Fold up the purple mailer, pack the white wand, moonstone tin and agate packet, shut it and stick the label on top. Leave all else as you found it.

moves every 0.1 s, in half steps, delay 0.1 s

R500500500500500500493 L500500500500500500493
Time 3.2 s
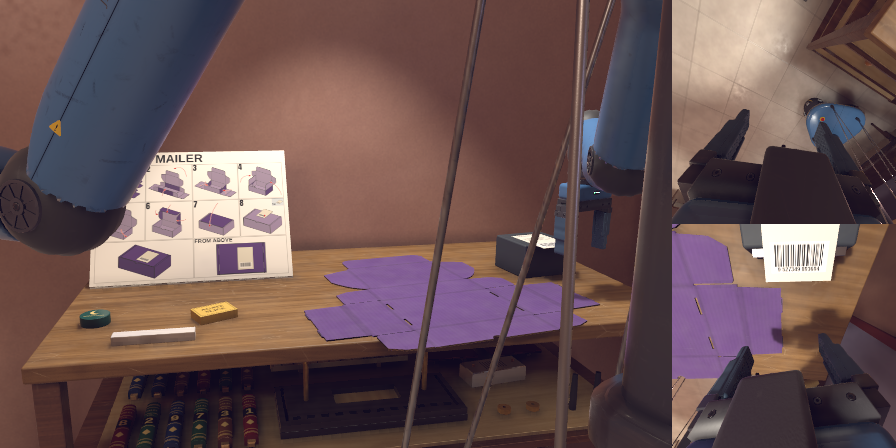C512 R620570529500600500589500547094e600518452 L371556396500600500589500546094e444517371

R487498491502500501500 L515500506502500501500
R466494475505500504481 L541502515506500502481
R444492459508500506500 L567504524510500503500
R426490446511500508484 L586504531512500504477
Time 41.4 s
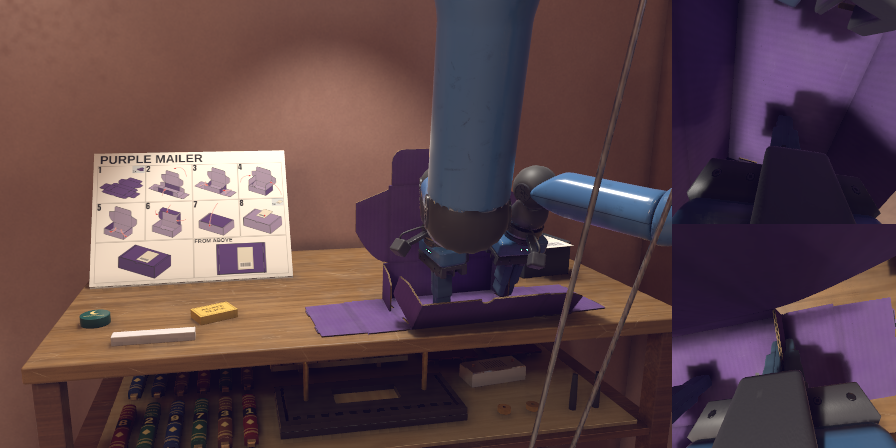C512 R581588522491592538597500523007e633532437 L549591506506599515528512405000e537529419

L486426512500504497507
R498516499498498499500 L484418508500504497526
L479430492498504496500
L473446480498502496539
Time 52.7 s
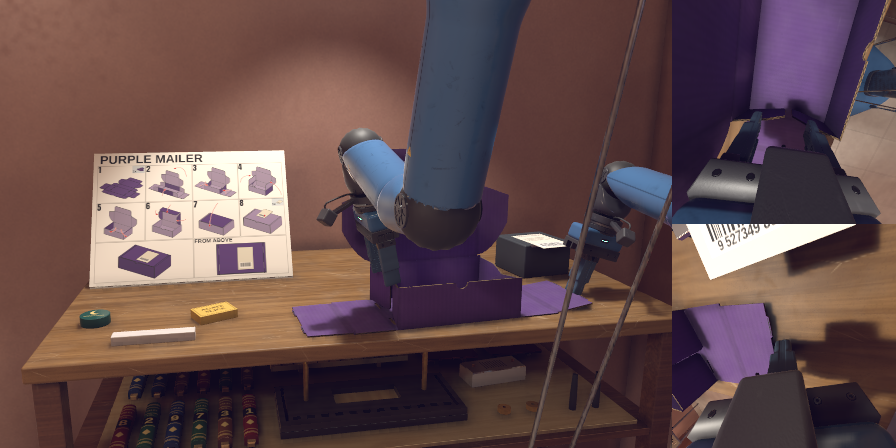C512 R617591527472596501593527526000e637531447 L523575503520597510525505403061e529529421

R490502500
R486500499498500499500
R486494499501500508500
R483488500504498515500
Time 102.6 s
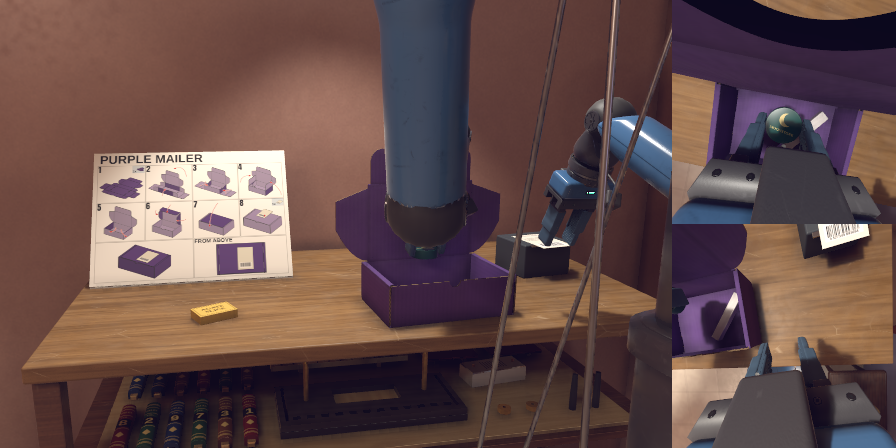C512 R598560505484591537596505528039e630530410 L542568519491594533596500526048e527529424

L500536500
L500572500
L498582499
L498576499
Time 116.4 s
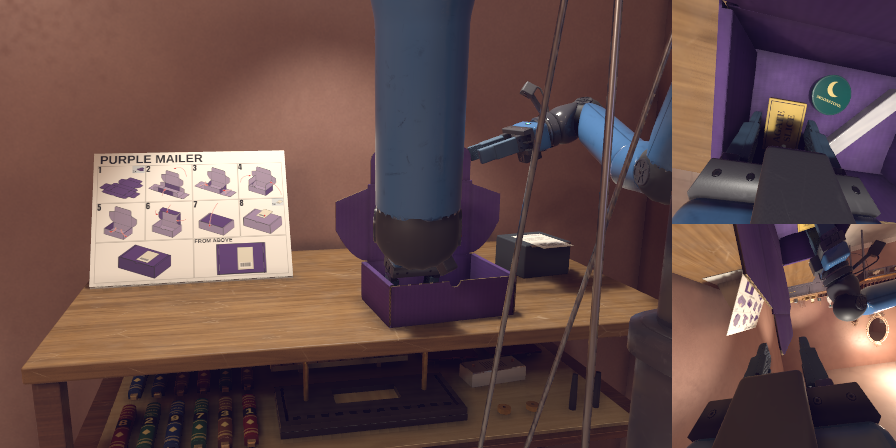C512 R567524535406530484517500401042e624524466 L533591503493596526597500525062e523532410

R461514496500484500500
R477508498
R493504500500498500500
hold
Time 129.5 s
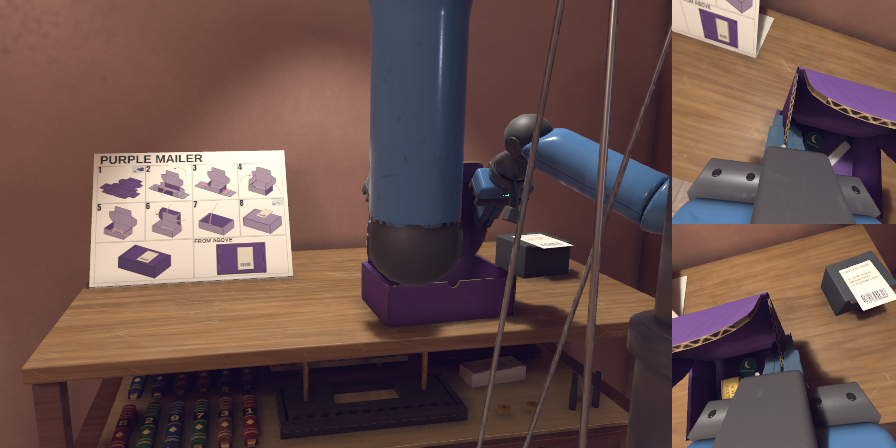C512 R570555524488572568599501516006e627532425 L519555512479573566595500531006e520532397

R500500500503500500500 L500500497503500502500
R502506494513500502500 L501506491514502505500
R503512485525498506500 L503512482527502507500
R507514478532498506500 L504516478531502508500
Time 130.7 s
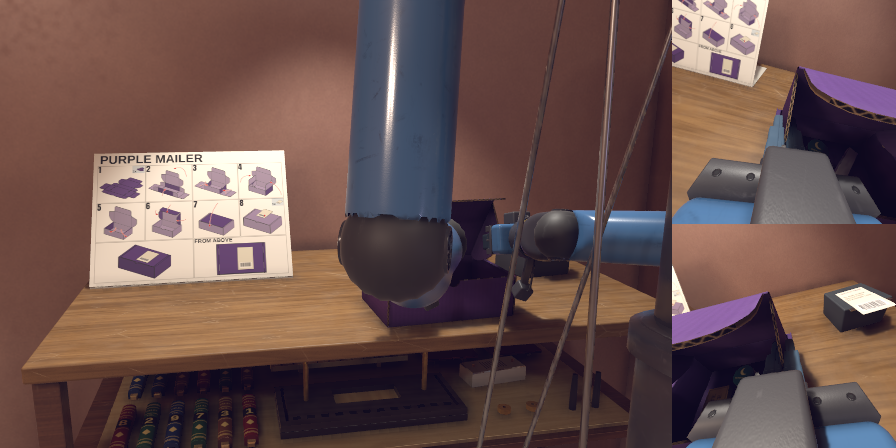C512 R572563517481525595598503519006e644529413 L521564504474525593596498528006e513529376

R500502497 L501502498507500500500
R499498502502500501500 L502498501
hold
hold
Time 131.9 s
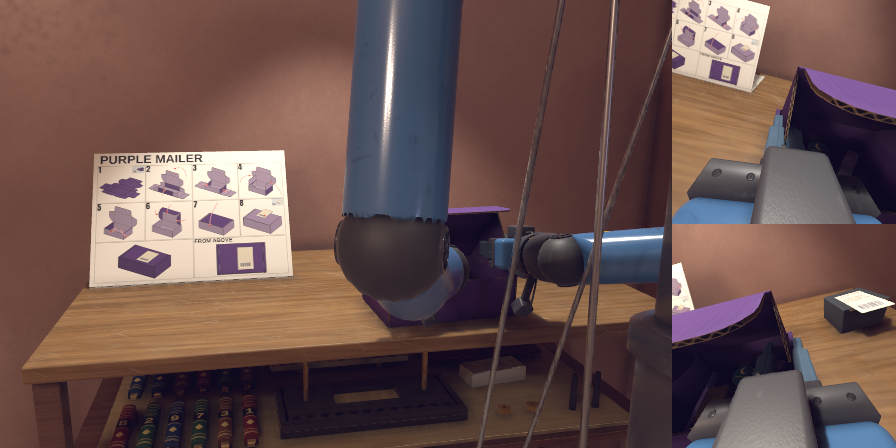C512 R573565513481520596598503519026e646528413 L522565503474516595596497527006e512529376

R532500449465494490492
R546496474464494491500
R555490496465494494486
R548476505467494501500
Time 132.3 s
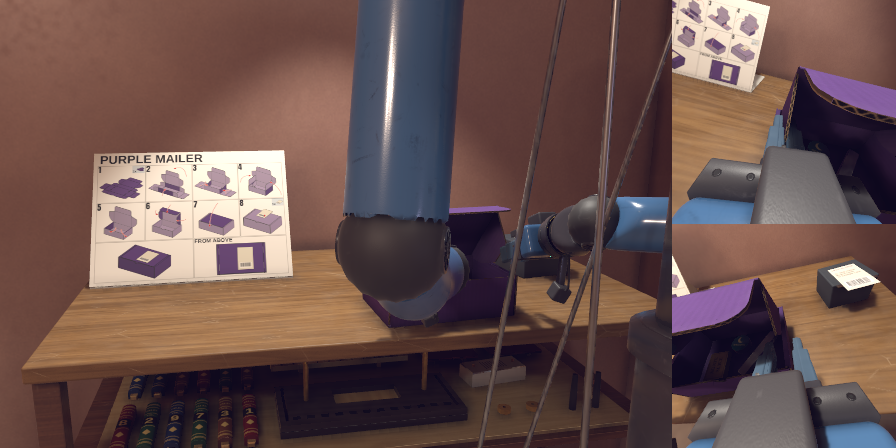C512 R581565503479546586597502523026e656524405 L522565503474516595596497527006e512529376

R534462508470494508491
R515448506474494518500
R498434506478496526500
R490428507480498530500
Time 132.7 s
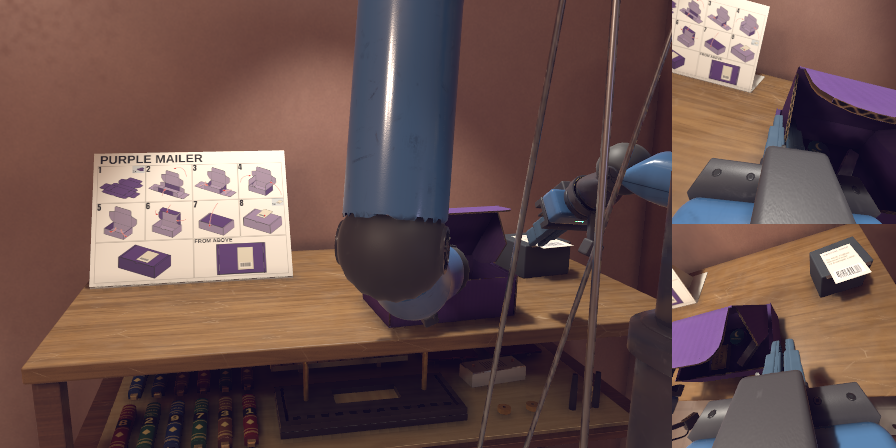C512 R588557504472563572596514526007e646523393 L522565503474516595596497527006e512529376

R487426511481498533493
R484430508481498533500
R478436503482500531500
R467450498484504533500
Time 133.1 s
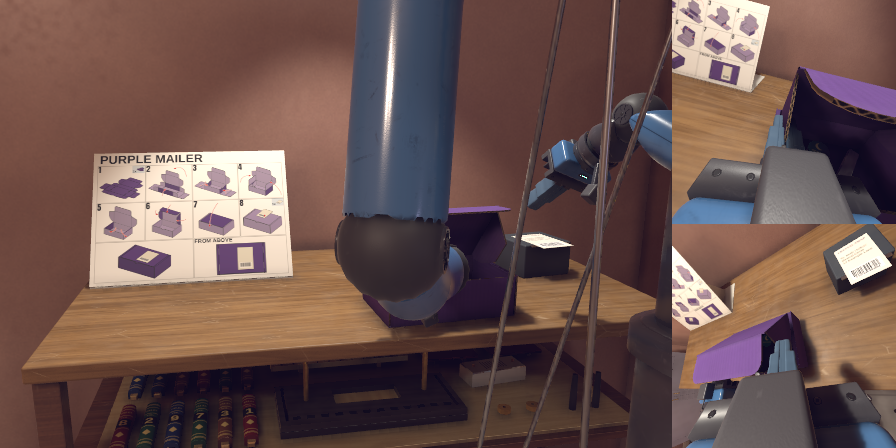C512 R586540506455564562589540523000e635526396 L522565503474516595596497527006e512529376

R456466493484508533500
R446482485482512531500
R437494481483514530500
R432500478483516530500
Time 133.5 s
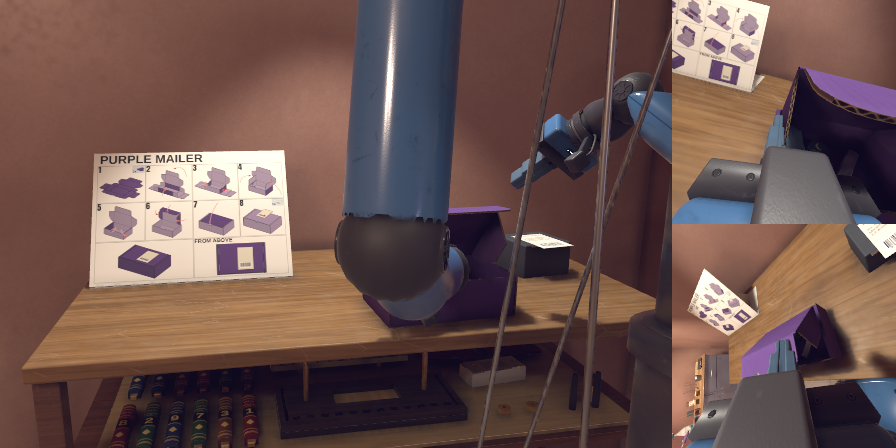C512 R577532504444560557577562511000e635528401 L522565503474516595596497527006e512529376

R432500478483516530500
R434498479483516530500
R434500479483516530500
R431500479483516530500
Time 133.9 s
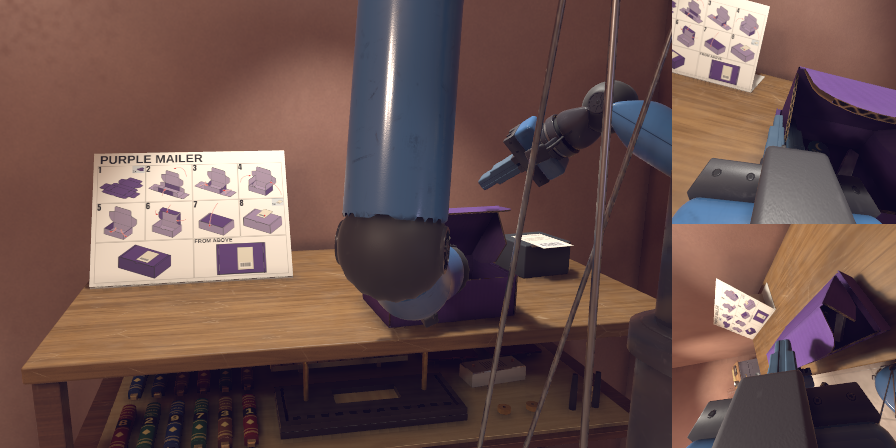C512 R562532499438554557562578493000e642528404 L522565503474516595596497527006e512529376

R431500479483516530500
R438504480483514527500
R444514481484512525500
R461524486489510519500
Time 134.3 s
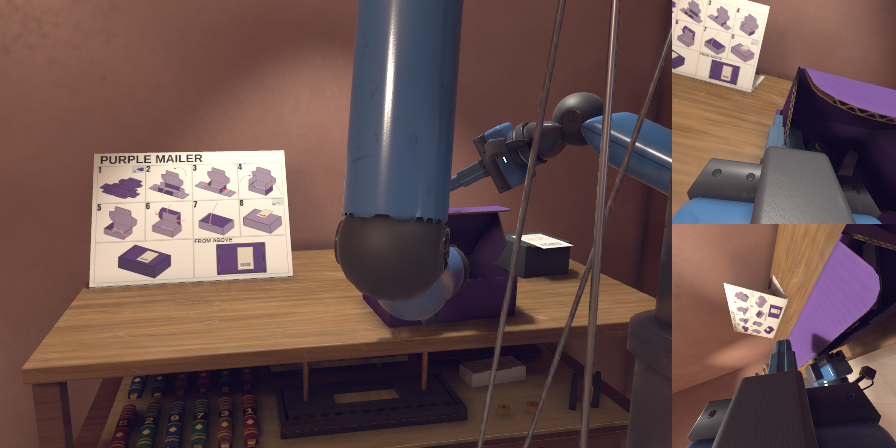C512 R547533495434548558542587476000e644529412 L522565503474516595596497527006e512529376

R484534491 L500498500502500501520
R498528496
hold
hold
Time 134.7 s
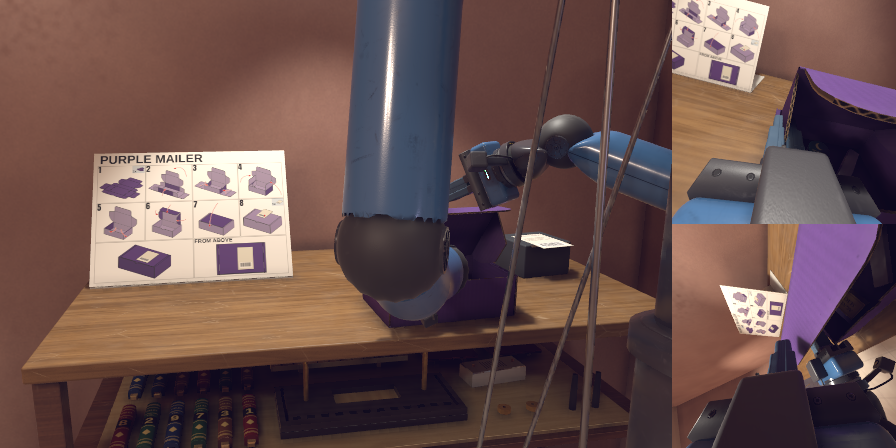C512 R542539493433545559534589470000e645529414 L522565503474516595596497527006e512529376

hold
L500500500
hold
L504500481490500497500
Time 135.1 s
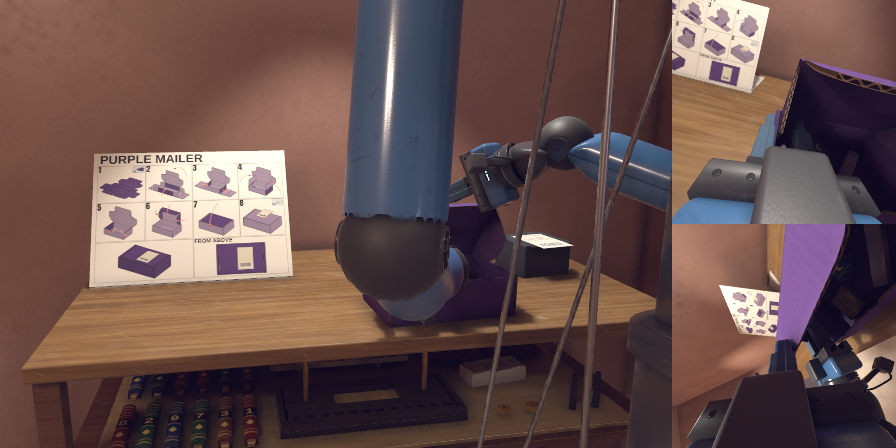C512 R542539493433545559534589470000e646529414 L522565503474516595596497527026e512529376

L509502450475502497500
L506502435466504495500
L495502439463504493500
L477502453463504493500
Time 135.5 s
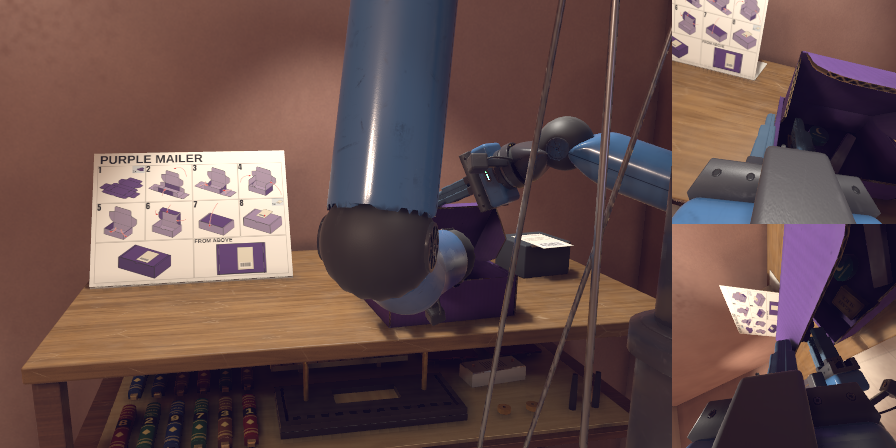C512 R542539493433545559534589470000e646529414 L523565494476531592597499526026e508526369

L455502470466502492500
L448500489469502492512
L453498510473506490500
L457496525475510489527
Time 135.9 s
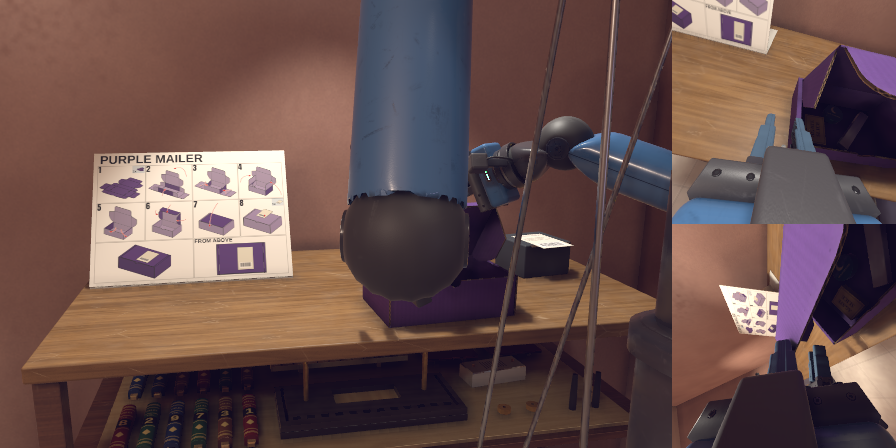C512 R542539493433545559534589470000e646529414 L514566487480555581597500524026e515523361

L462498542479514485500
R500502500 L469498559483518480517
R501508496 L477498562483520475500
R501516491 L485500551483522473510
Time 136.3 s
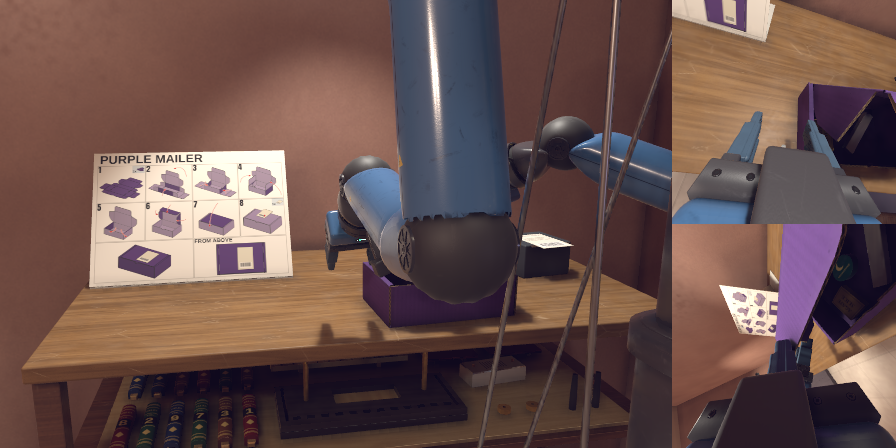C512 R542539493433545559534589470000e646529414 L506565496495569572598491515064e526529376

R502520487 L490500540486522472500
R503520482 L492498534486520472508
R503520482 L496498532486518472500
R503522485 L498500533484520474505
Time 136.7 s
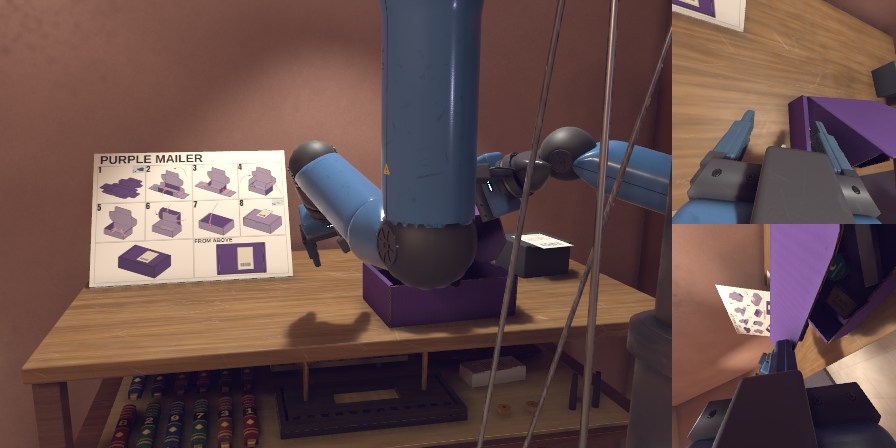C512 R542543490433545559533589470000e648528413 L503565506522575562596471502082e522532397

R502522487 L501504536483520473500
R502524487 L507506538484520471500
R504524488 L514510538486518472500
R504522488 L520512537484518474500
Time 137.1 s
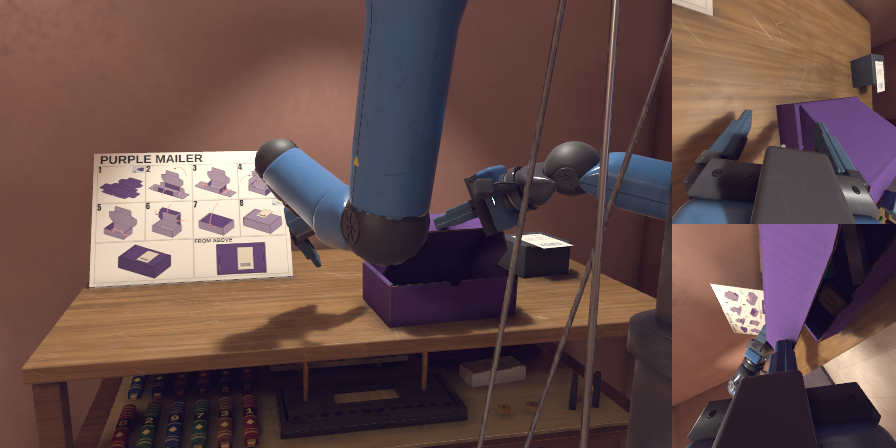C512 R543548487433545559534589470000e651527413 L504566514547574548587451492087e513531415

R501516491 L524514538484520474500
L525514541486520472500
L532514541486520472500
R500500500 L540514540486520475500
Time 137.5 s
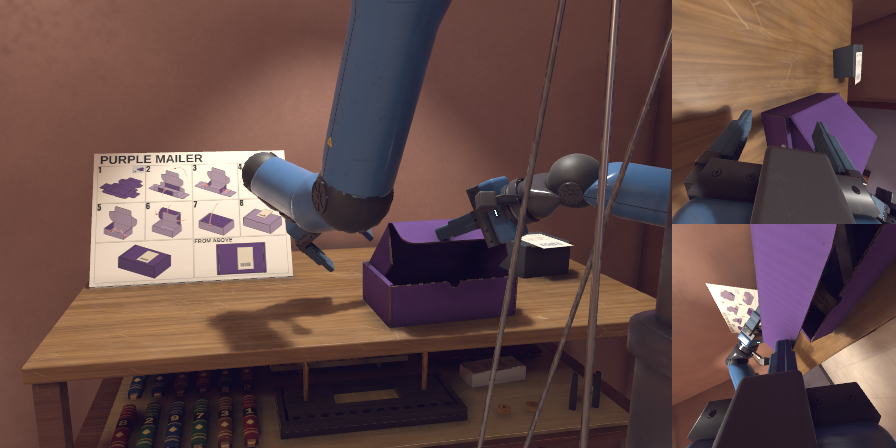C512 R543551485433545559534589470000e653526413 L508569523568566532573433486087e504525433

L560510529495518484500
L583506516505514494500
L590504502512512501500
L585500493516512505500
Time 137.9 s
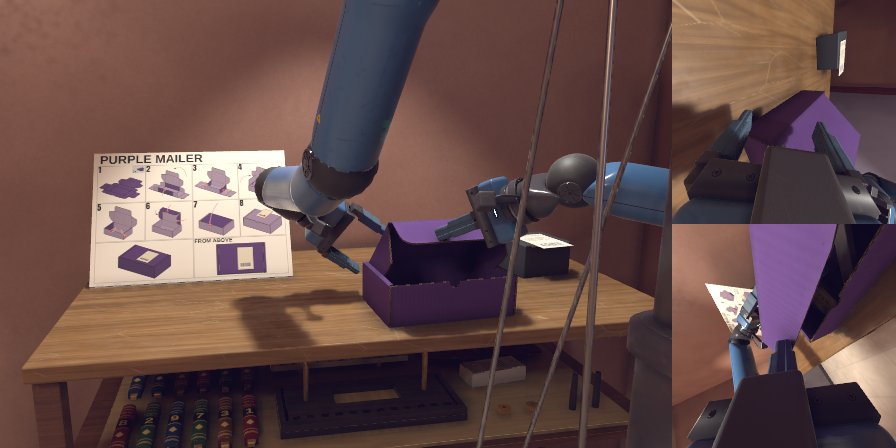C512 R543551486433545559534589470000e653526413 L522571530579558519561423480087e503518446

L560500482519512504500
L532500474519512504500
L511500478513510502500
hold
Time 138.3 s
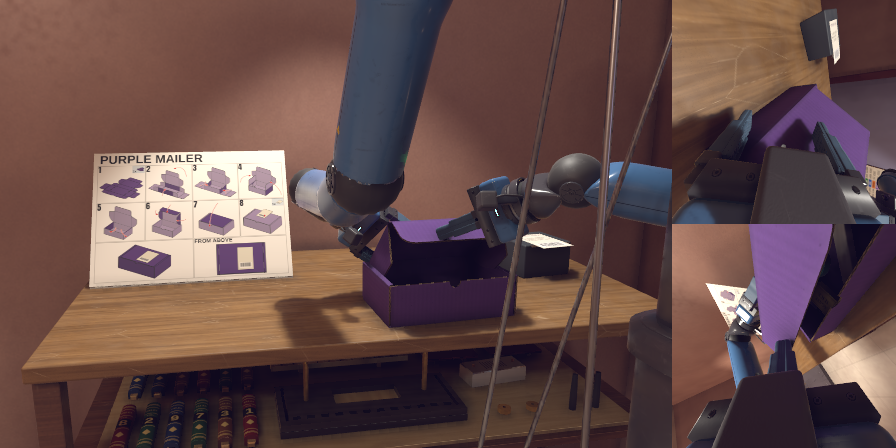C512 R544551485433545559534589470000e653526413 L535571526579558519561429464087e510523439

hold
R499512504
R497526508
R497532515 L501504496502500501500
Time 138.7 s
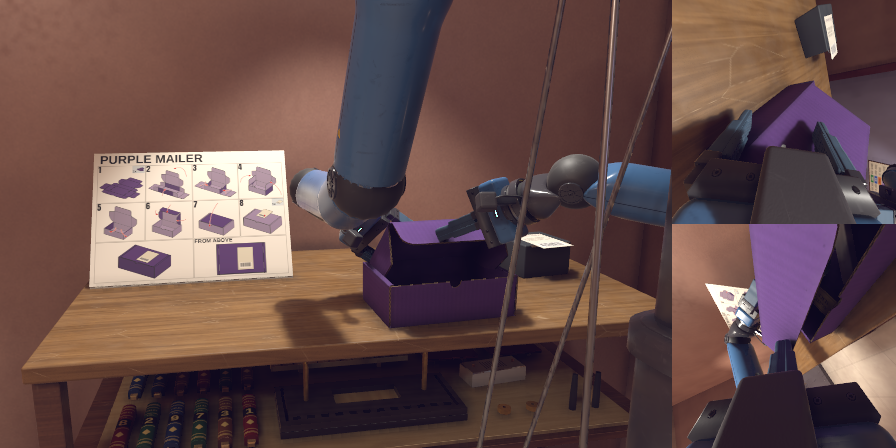C512 R543552486433545559534589470000e653526413 L536571525580557519560430461087e510523438

R495534521 L501504496502502501500
R494534528 L499504494503504502500
R494528532 L498504496505504504500
R493518530 L498506496505504504500
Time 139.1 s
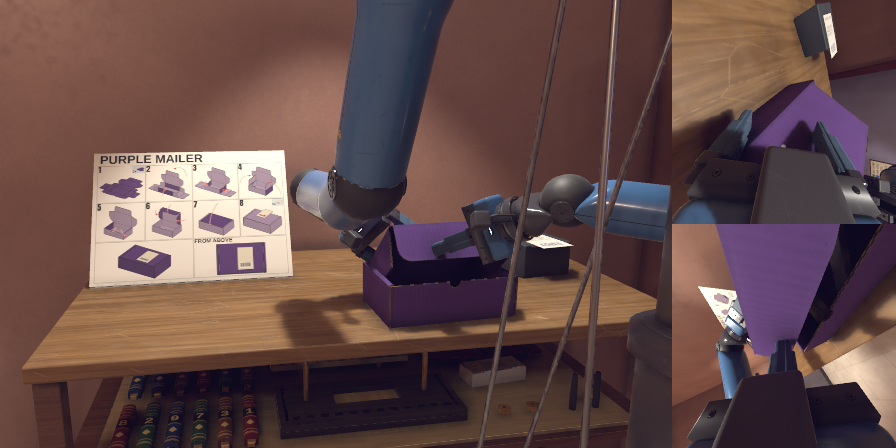C512 R542560490433545559533589470000e649528413 L536571525580557519560431460087e510523438

R495512524 L499506494506506502500
R497520510 L500508490512512504500
R500530497 L501510486520516507500
R501530488 L500512483524520508500
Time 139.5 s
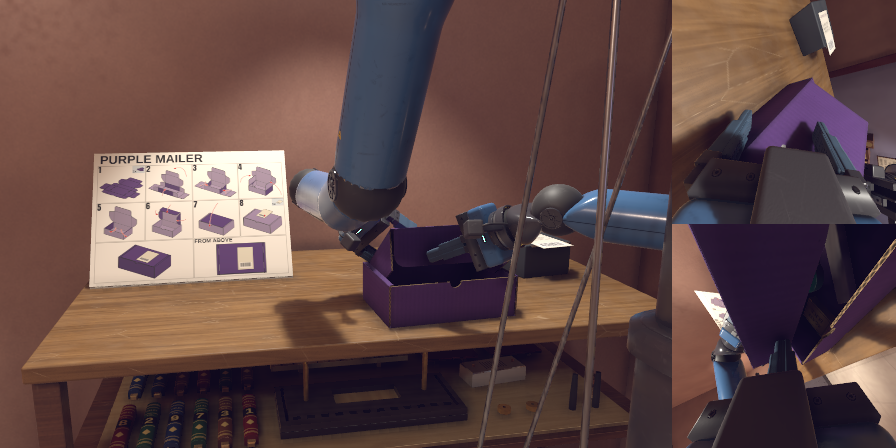C512 R542564494433545559534589470000e646529413 L536571524580557520559434453088e510524437

R502520487 L500512483526520509500
R501506488 L500514483521516508500
R501494488 L499516484515512506500
R503488482 L499514487511510505500
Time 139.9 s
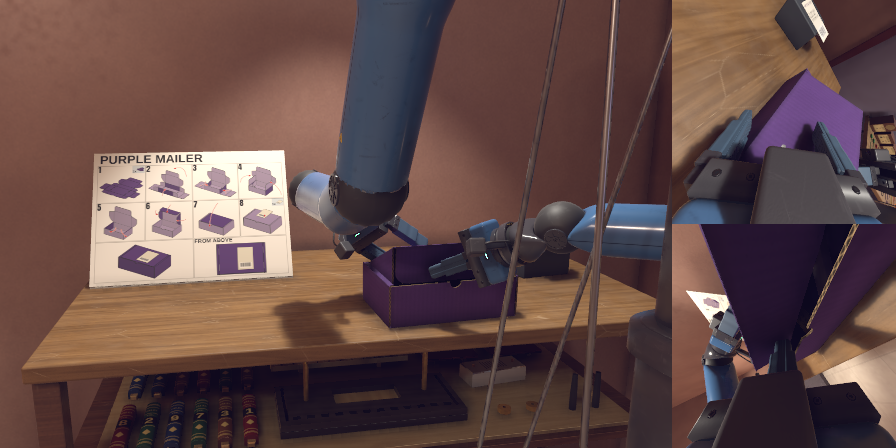C512 R542569491433546559534589469000e647528413 L536571522580557520554446435088e511525435

R503486475 L500514490508508506500
R504484471 L500514490508508506500
R506490472 L499508494508508506500
R505492479 L498508493511510505500
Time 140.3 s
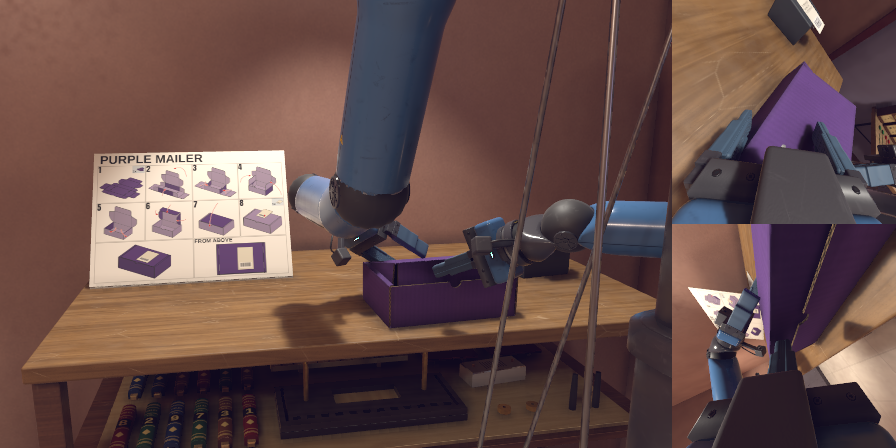C512 R543567486433545559534589470000e652527413 L536572521580557519551452429087e511525434

R504494488 L498508493515512506500
R501496491 L496508492518512506500
R500496493 L496508492516512505500
R501498496 L498508493515510506500
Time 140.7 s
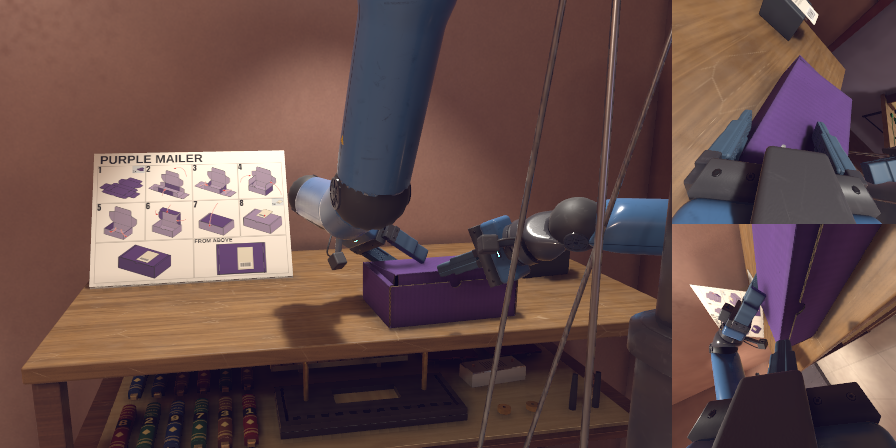C512 R544566482433545559534589470000e655526414 L535573519580557519547461421087e511526433

L496508495515510506500
L496508495516512505500
L496508495515510503500
L498506496508506503500
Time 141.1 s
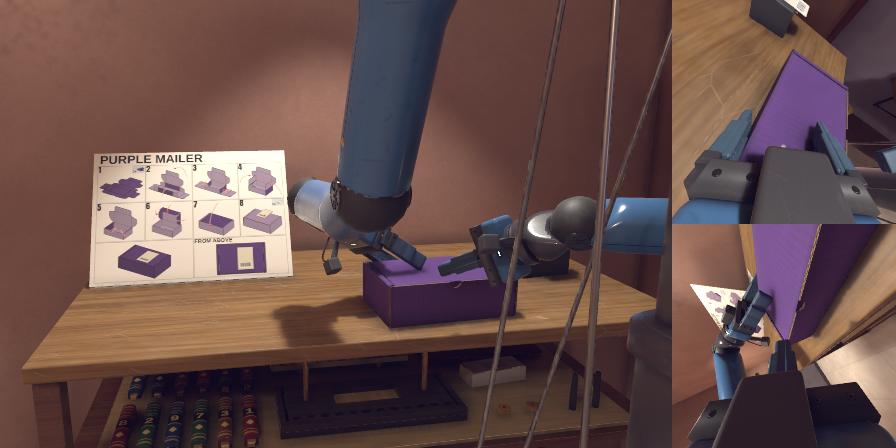C512 R544566482433545559534589470000e655526414 L535574518580557519541472413087e511526432

L497508498503502502500
hold
hold
R504484505500502500500 L499506504493496502500
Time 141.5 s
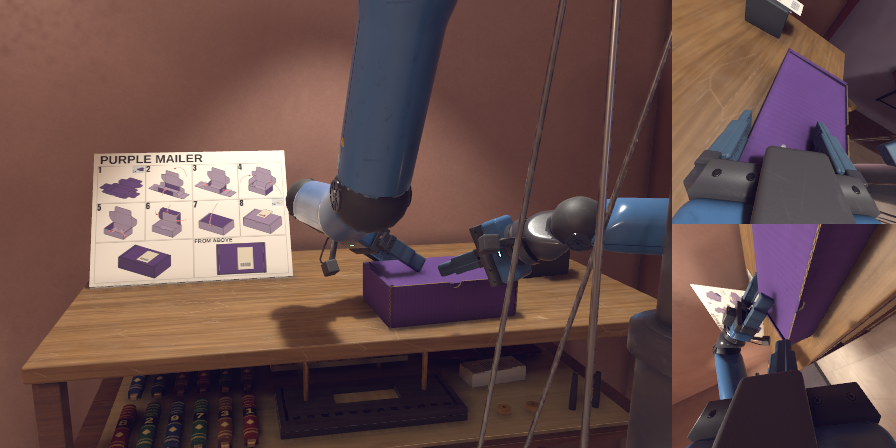C512 R544566482433545559534589470000e655526414 L535574518580557519538475411088e511526432

R513472512500504500510 L499502509486490499500
R541480532501510498508 L497498515480484497500
R569492555501518498510 L494488515478482496500
R580496563501522498500 L483462510485488497500
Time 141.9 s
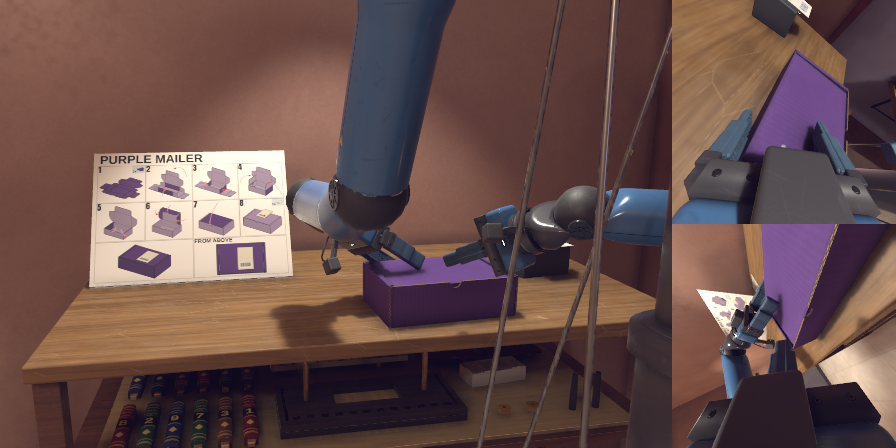C512 R548562485436545562533589469000e656525411 L534574519580558519544466417087e511525433

R582496565501522498514 L470440503494496501487
R583496563502522497500 L469444492506506509500
R583496563501524496519 L471460482514516515474
R582498565500524497500 L477476478519520519500
